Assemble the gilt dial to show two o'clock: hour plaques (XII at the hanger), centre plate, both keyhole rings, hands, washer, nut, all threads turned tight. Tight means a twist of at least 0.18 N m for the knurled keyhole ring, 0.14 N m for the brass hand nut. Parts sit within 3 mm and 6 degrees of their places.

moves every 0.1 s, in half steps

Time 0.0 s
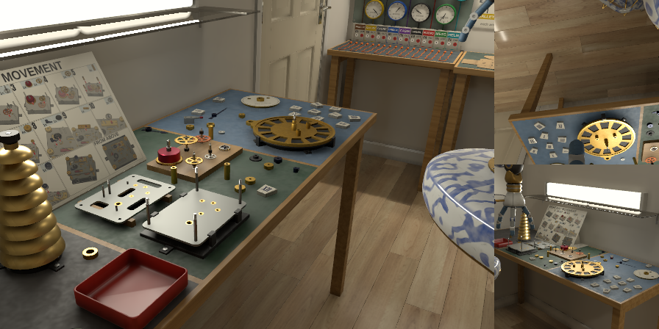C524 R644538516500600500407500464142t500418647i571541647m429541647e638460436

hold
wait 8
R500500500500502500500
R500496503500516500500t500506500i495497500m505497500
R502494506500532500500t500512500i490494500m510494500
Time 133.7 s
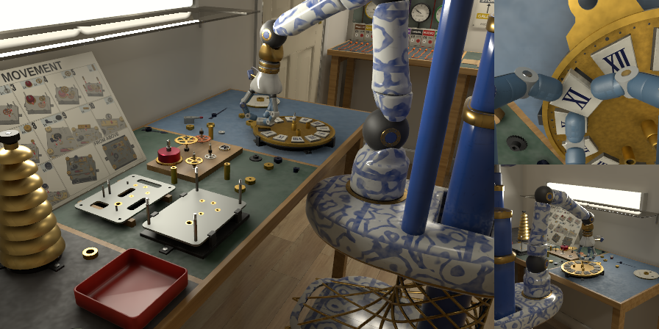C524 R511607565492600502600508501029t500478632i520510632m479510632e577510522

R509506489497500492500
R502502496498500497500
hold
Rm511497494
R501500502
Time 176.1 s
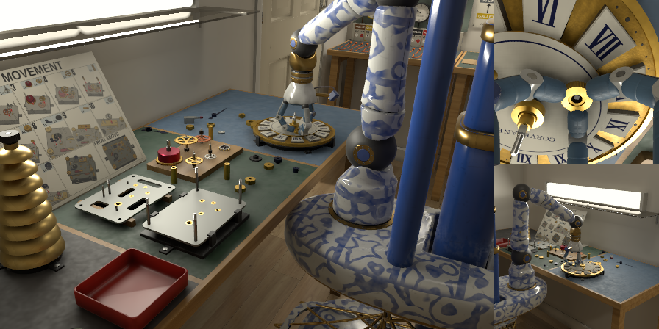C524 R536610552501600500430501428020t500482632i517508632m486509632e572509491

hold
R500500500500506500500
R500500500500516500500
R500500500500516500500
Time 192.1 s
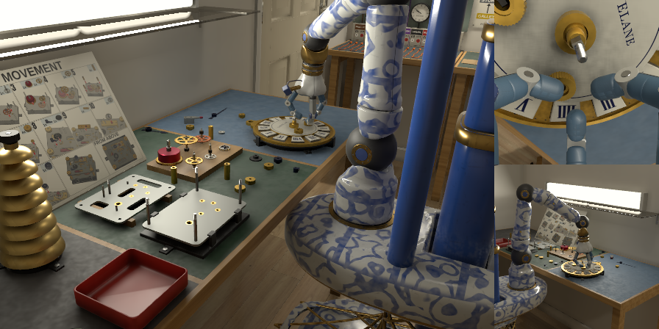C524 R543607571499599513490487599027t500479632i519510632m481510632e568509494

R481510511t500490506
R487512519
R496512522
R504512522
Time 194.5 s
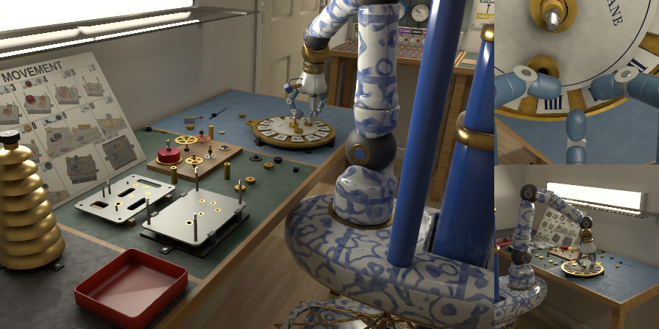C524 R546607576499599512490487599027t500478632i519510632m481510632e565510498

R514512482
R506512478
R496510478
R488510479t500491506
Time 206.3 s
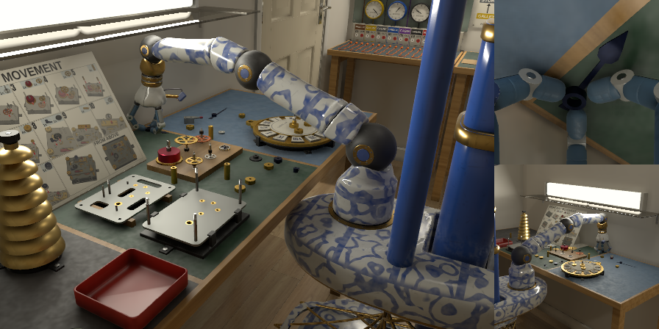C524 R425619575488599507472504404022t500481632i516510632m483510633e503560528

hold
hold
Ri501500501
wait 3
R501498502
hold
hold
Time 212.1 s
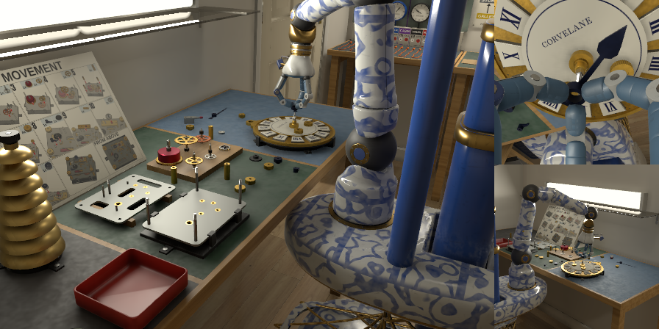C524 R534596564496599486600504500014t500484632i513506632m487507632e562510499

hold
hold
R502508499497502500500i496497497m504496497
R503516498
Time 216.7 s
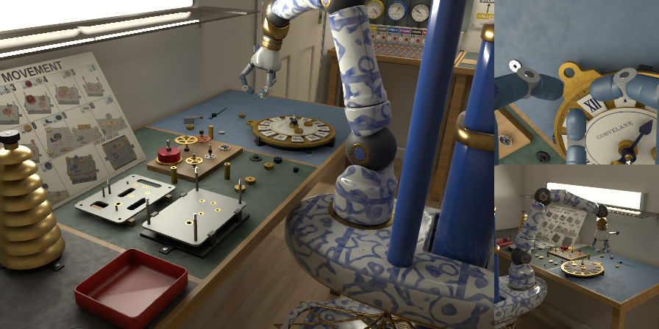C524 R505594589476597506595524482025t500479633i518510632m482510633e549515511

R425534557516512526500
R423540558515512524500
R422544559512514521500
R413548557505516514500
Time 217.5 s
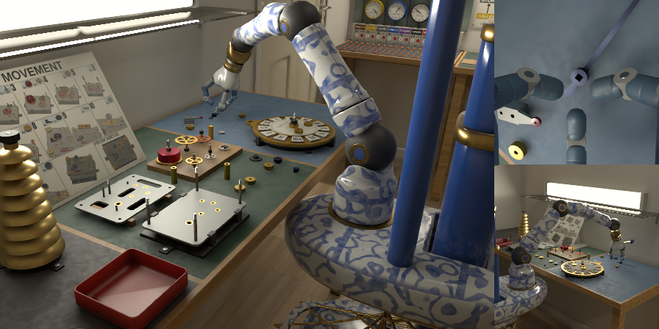C524 R474612611467593517587537467025t500479633i518510632m482510633e527533529

R489518505493504487500
R496508501495500494500
hold
hold
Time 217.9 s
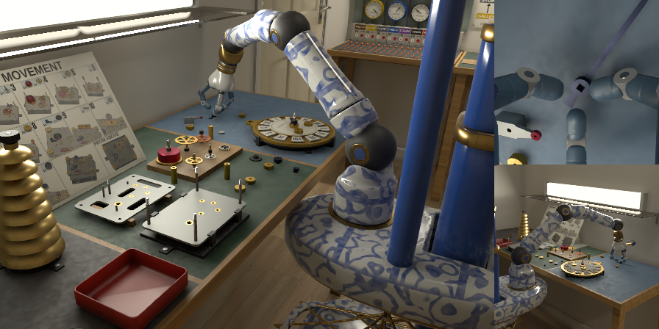C524 R472615612473595514588530464025t500479633i518511632m482510633e524537531

hold
R501500502498502494500
R500502503494502485500
R500504503489502478500
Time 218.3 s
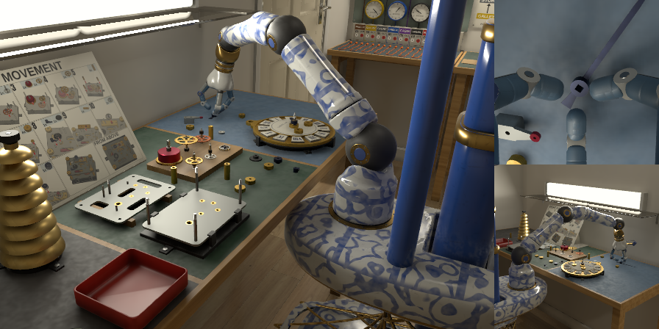C524 R472615612481598511590522463025t500479633i518511632m482510633e522540533

R500506503488502477500
R500506503488502477500
R500506503488500477500
R498508501490500483500
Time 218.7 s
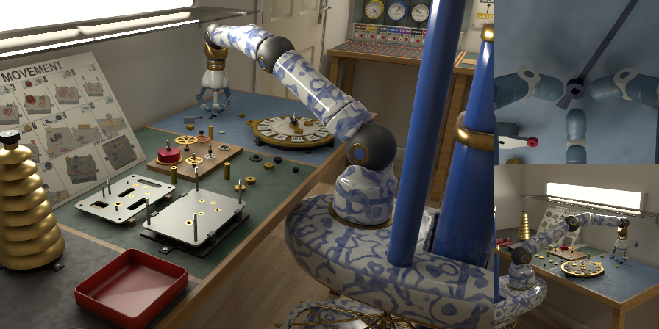C524 R473616612498600502592502461025t500479633i518511632m482510633e517553540

R500510500
R500508500499500498500
R500508500
R500510500
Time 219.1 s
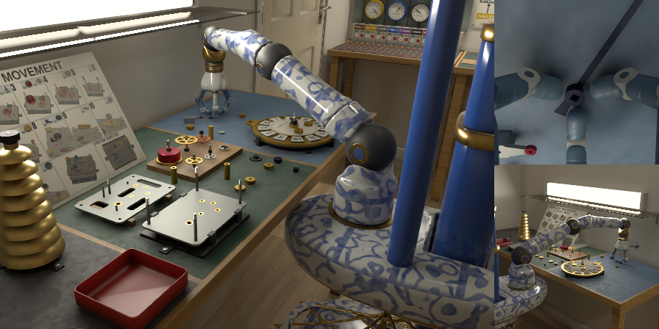C524 R473619612500600500592500460025t500479633i518511632m482510633e516558543

R502508499
R500508500
R498508501
R500500500t500499500
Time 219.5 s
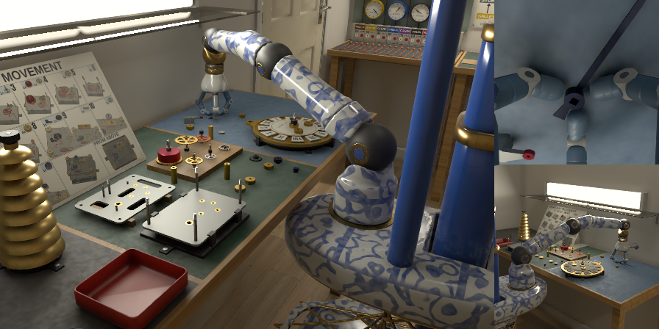C524 R473620612500600501592500460025t500480632i518511632m482510632e516558543

R500498500
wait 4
R500498500
hold
R500498500
hold
hold
Rt500503500i498499501m503499500
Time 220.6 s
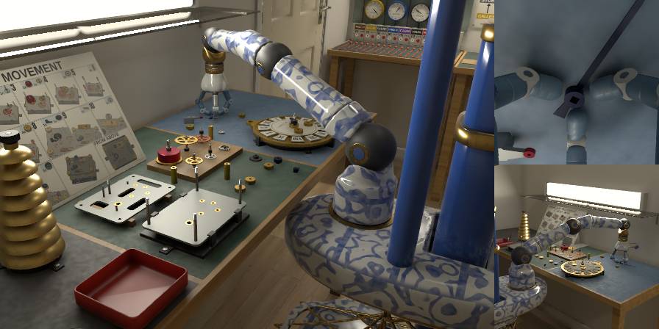C524 R473619612500600500592500460026t500479633i518511632m482510633e516557543

Rt500505500i496498501m505497500
Rt500505500i496497500
Rt500504500i495497500m505497500
Rt500504500i495497500m505497500
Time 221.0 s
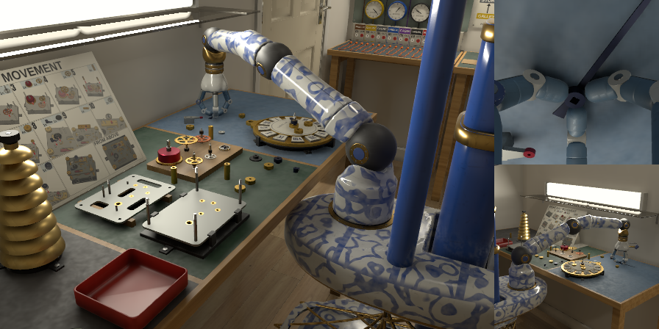C524 R473619612500600500592500460017t500483633i514509633m486508633e516557543

Rt500499500i495497500m505497500
Ri495496499m500499499
Rt500502498i498498497m503498497
Rt500507497i495497495m506496495
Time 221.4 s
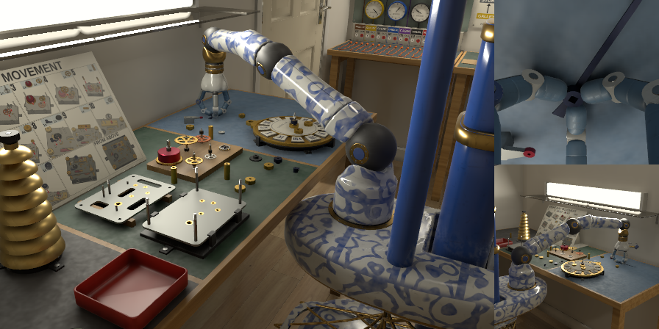C524 R473619612500600500592500460013t500483633i511506634m488507633e516557543

Rt500507497i494497495m508496495
R502498499500498500500i494496495
R508494494501492502500m507495495
R518490487504482505500
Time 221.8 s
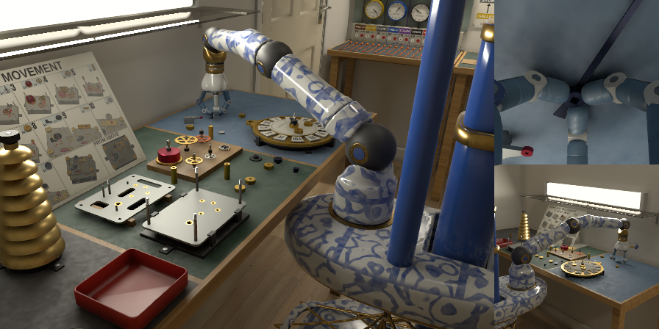C524 R473619612499600501593501463012t500485632i511507633m489508633e516555541

R531490475505470506500
R540490464506460505500
R544484456508454504500t500506496i493495494m508494494
R549478452506454501500t500507496i492494494m508493494
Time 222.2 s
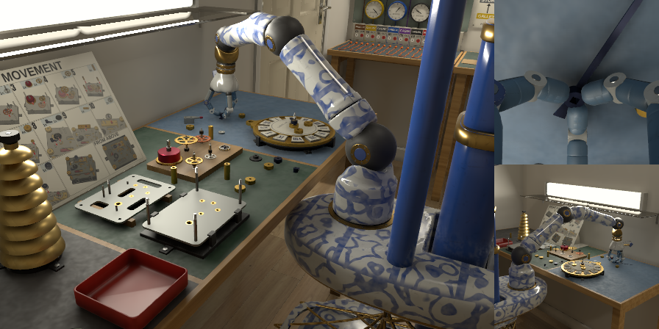C524 R481616605494600505599506491012t500485632i511507633m489507633e522538530

R553472450504456499500
R554468451503458498500
R561462451501458494500
R569458448500458493500
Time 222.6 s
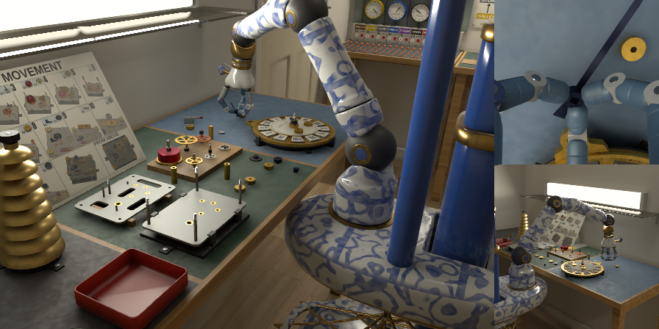C524 R494609593493600506597505525012t500485632i511507633m489507633e533524520

R575458443500458493500
R578460441500458493500
R581464442498460494500
R582466443497460492500
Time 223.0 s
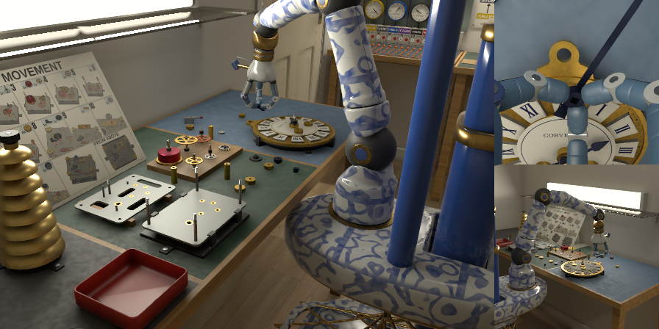C524 R511601580495600505584502555012t500485632i511507633m489507633e549514508

R584470445497458492500
R580476447495458494500
R568484454495462494500
R556492462495468494500
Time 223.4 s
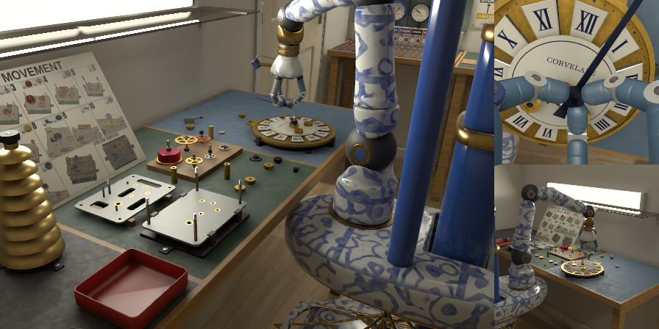C524 R528596568498600502562500578012t500485632i511507633m489507633e563510497

R540500474496474495500
R526504484498480497500
R511504492499488498500
R505500496
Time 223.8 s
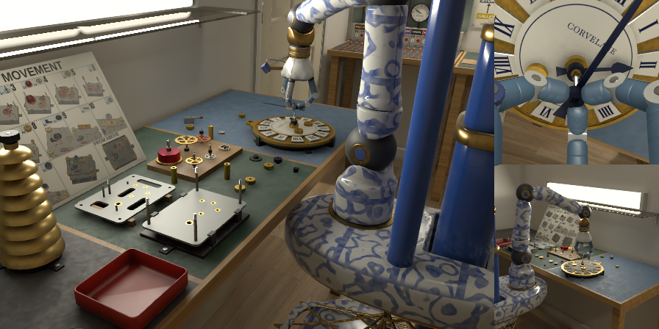C524 R534596564499600501549500587012t500485632i511507633m489507633e568509493

Ri492493494m508492494
hold
R500500503
R500504503
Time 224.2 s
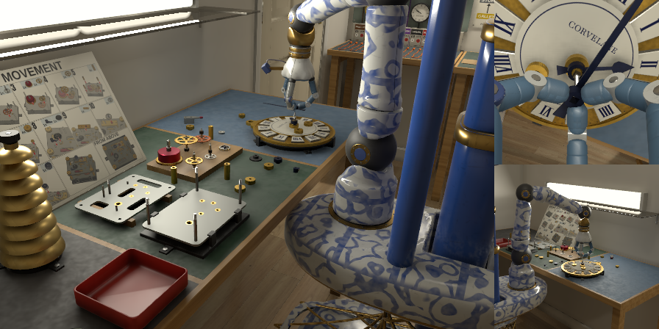C524 R534596564499600501549500587012t500484633i511507633m489507633e568509493

R501510502502498499500
R501510502502496499500
R500510503502496499500
R500510503503496500500
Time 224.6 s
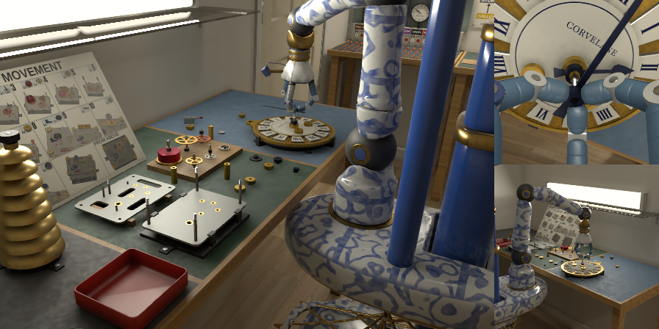C524 R534599564500600501547499588012t500484633i511507633m489507633e567509494

R501510502
R500508500
R500508500
R500510500
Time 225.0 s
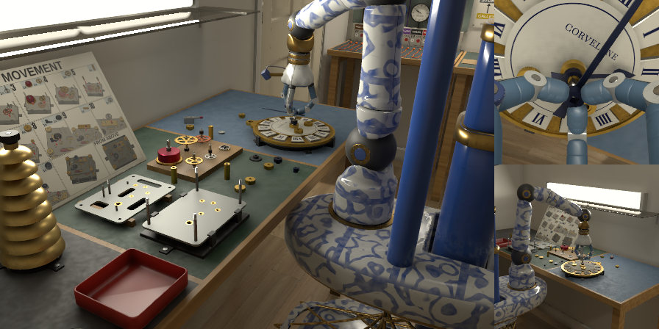C524 R534601565500600502546498589012t500484633i511507633m489507633e567509494

R500510500
R500508500
R500508500
R500510500
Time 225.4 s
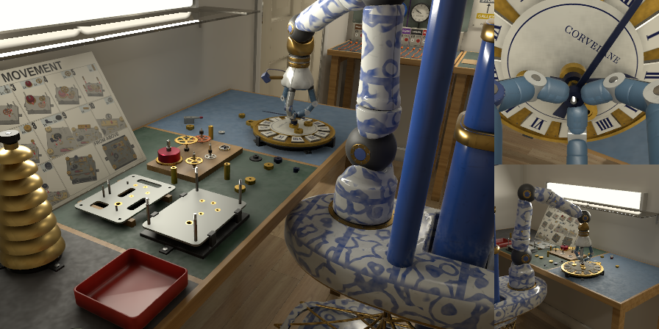C524 R534603565500600502546498589012t500484633i511507633m489507633e566509495

R500510500
R500510500
R500508500m507492494
R501508502
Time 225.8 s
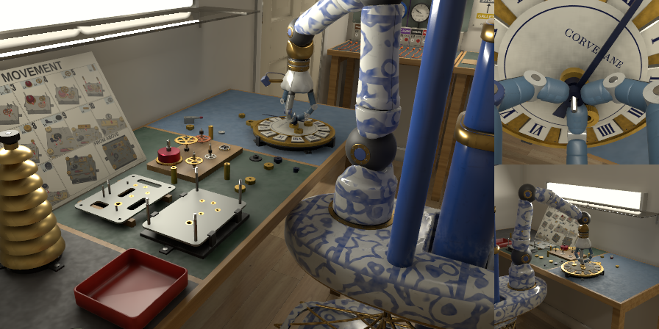C524 R534605564500600502546498589012t500484633i511507633m489507633e566509495

hold
R500502500
hold
hold
R500502500500492500500
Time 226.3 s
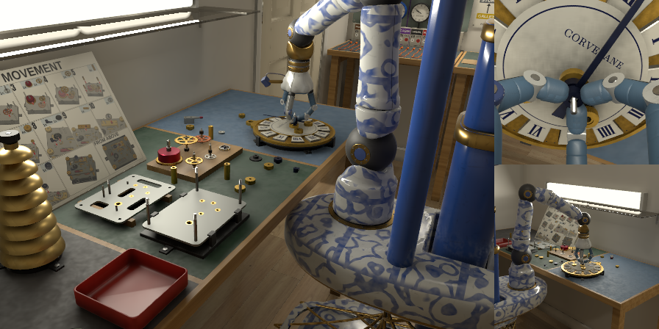C524 R534605565500600502546498589011t500484633i510507633m489507633e565509495

R500502500500486500500
R500502500500490500500t500508495i494493494m507492494
hold
hold
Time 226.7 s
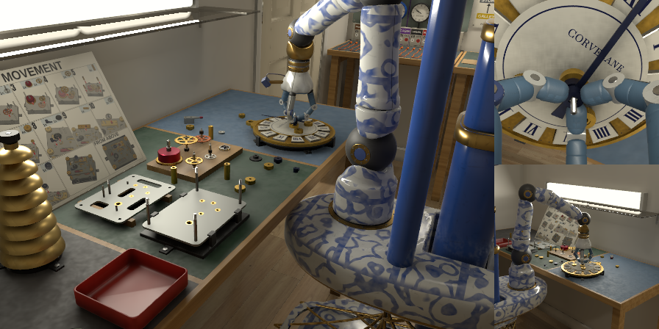C524 R534605565499600503540498592012t500484632i510507633m489506633e565509495

hold
Rt500504498i497496498m504496498
Rt500501500i499500500m501500500
Rt500499500i501501500m499500500
Rt500498500i501501500m499501500
Rt500497500i502501500m498501500
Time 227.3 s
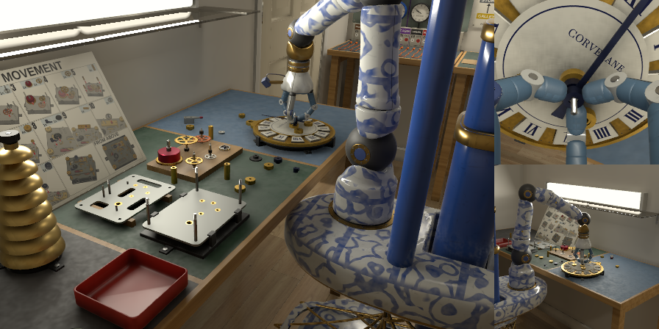C524 R534605564500600502540498592014t500482633i512507633m487507633e565509495

Rt500497500i502501500m498501500
Rt500495500i506503499m494503499
Rt500498500
Ri504502500m497502500
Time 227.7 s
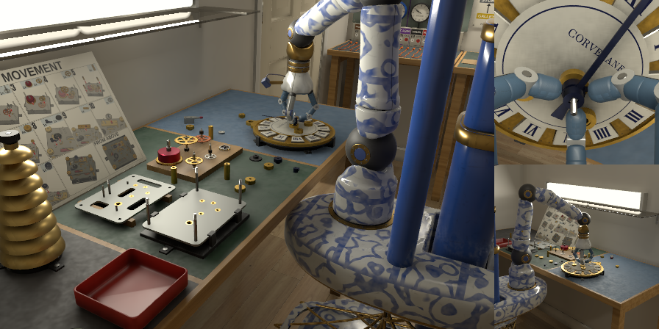C524 R534606565500600502540498592024t500478633i516510632m483509632e565509495

Rt500501500
hold
hold
R500488500500498500500
R499470498
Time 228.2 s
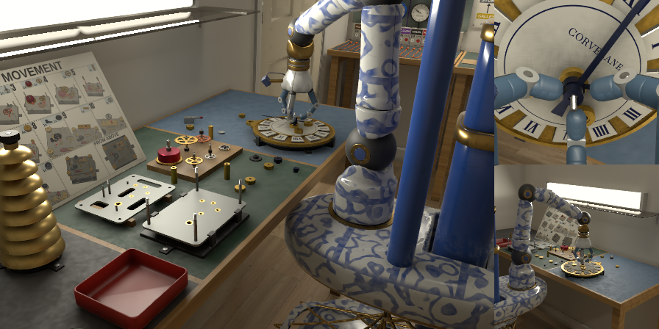C524 R534604565499600503539498592026t500479633i518511633m482510633e566509495

R483458500499494498500
R455456506499488498500
R425474512499484498500
R402500514499486498500
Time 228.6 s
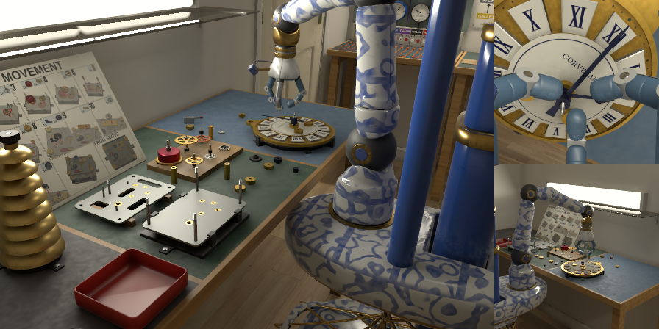C524 R525596566500600502532498595026t500479633i518511633m482510633e562510497

R389520513500490500500
R389532511500490500500
R394538510501488502500
R399544511501490502500
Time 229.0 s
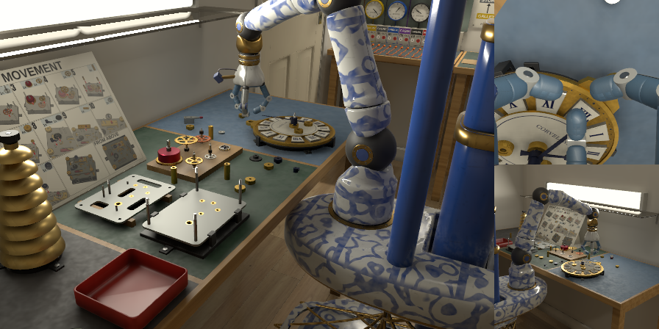C524 R498604569501600502523498597026t500479633i518511633m482510633e546514506

R409546511500490503500
R425544512500490503500
R444538511501490504500
R461530508502492503500
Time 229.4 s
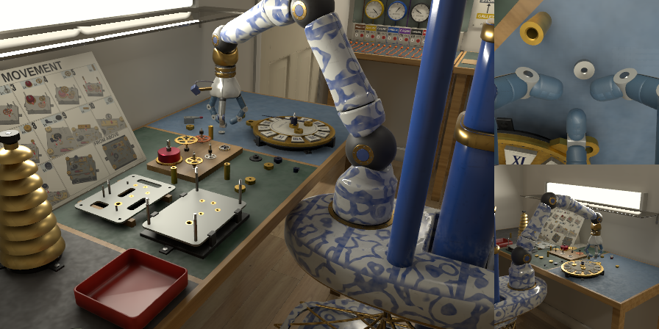C524 R483613572500600501515499599026t500479633i518511633m482510633e534521513

R478520504501496502500
R491508501
hold
hold
hold
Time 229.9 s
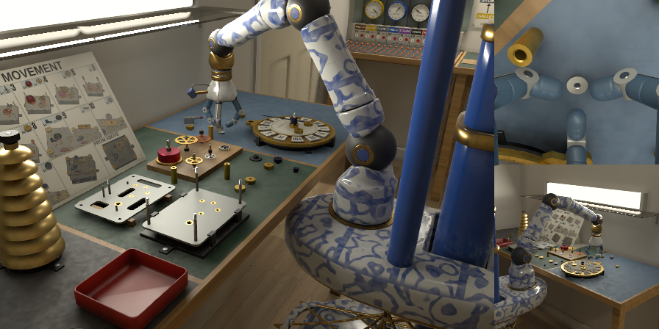C524 R481615572500600502514498599026t500479633i518511633m482510633e531523514

R500502500
R501506502
R501510502
R501512502497500500500
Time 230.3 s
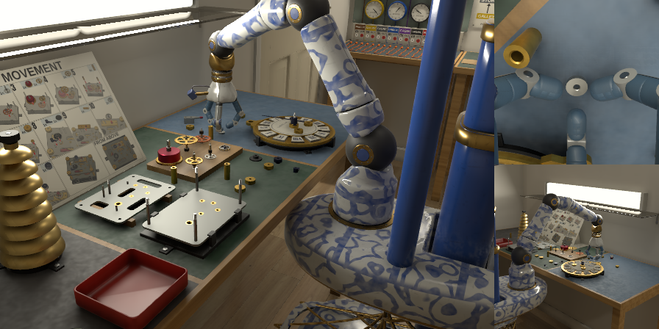C524 R481616572500600502514498599026t500479633i518511633m482510633e531523514

R500510500
R498510501
R500512500
R501510502
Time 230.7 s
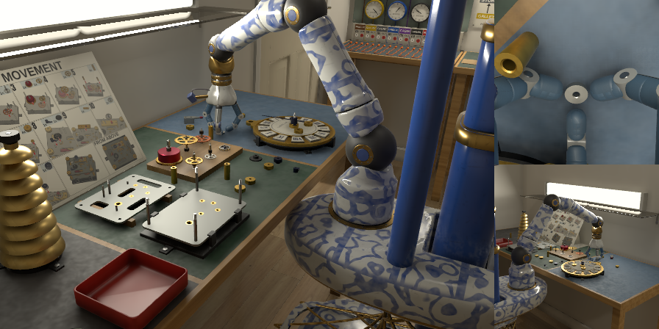C524 R481618572500600500514500599026t500479633i518511633m482510633e530524515

R501508502
R500508500
R500508500
R500500500
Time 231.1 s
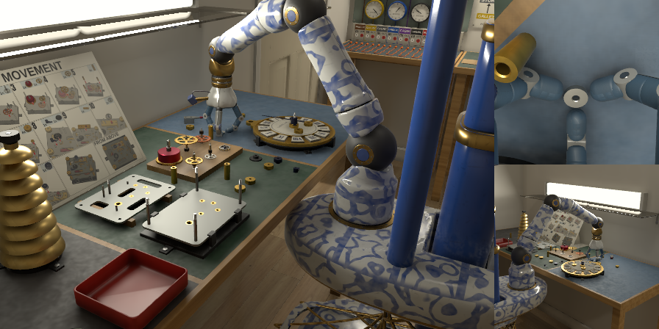C524 R481620572500600501514499599025t500479632i518511632m482510632e530524516

hold
hold
Rm499501500
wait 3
R500498500
hold
hold
R500500500
hold
Rt500503500i498498500m502499500
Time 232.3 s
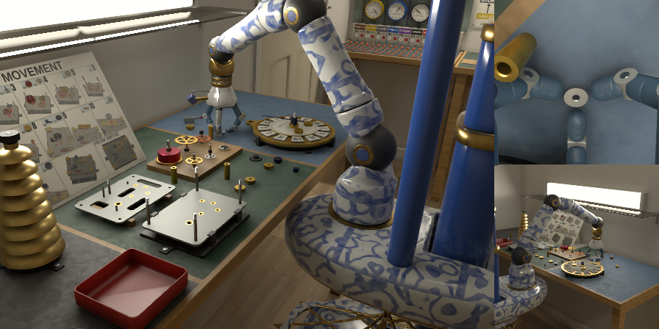C524 R481619572500600500514500599026t500479632i518511633m481511632e530524516

Rt500505500i496497500m504498500
Ri496497500m504498500
Rt500504500i496498500m504497500
Rt500504500i496498500m504497500
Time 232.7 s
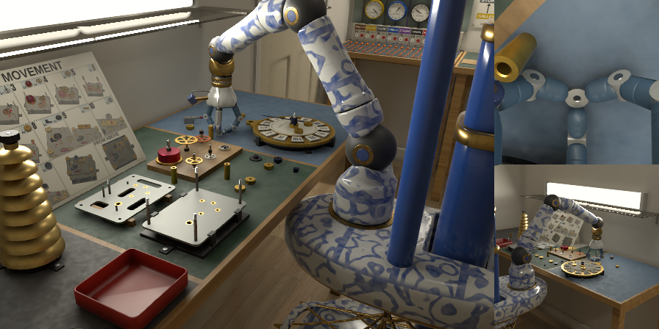C524 R481619572500600500514500599018t500483632i514508633m485509632e530524516

Rt500504500i495498500m504497500
Rt500500499i498499498m502499498
Rt500502497i495497496m504498496
R502500499
